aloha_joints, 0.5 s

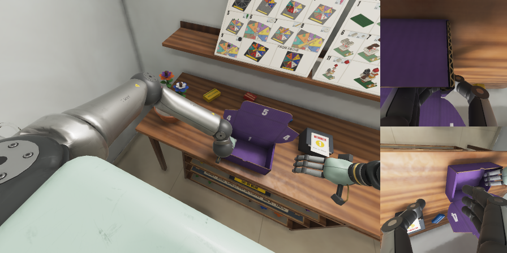R joints 81 73 -96 117 -51 -3 35, 498 -268 936, 27 37 -89, -15 93 34, 69, tips 0 -44 145, 23 42 147, 0 42 147, -23 43 147. L joints 72 18 -112 95 -49 -57 63, 570 49 802, 63 2 -78, 3 100 5, 4, tips 0 12 143, 23 -11 146, 0 -9 145, -23 -8 144. Torso joints 784. Base. Camera 121 30 1501, 52 26 -81, 44 -90 0
[1.252, 0.321, -1.948, 1.662, -0.860, -1.000, 1.104, 0.03, 0.000, 0.012, 0.143, 0.023, -0.011, 0.146, 0.000, -0.009, 0.145, -0.023, -0.008, 0.144, 1.415, 1.275, -1.681, 2.049, -0.888, -0.059, 0.604, 0.55, 0.000, -0.044, 0.145, 0.023, 0.042, 0.147, 0.000, 0.042, 0.147, -0.023, 0.043, 0.147, 0.784, 0.000, 0.000, 0.000]

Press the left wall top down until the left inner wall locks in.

[1.250, 0.321, -1.950, 1.661, -0.860, -1.003, 1.105, 0.06, 0.000, 0.014, 0.144, 0.023, -0.014, 0.146, 0.000, -0.012, 0.145, -0.023, -0.010, 0.144, 1.415, 1.276, -1.681, 2.050, -0.888, -0.059, 0.604, 0.55, 0.000, -0.044, 0.145, 0.023, 0.042, 0.147, 0.000, 0.043, 0.147, -0.023, 0.043, 0.147, 0.784, 0.000, 0.000, 0.000]
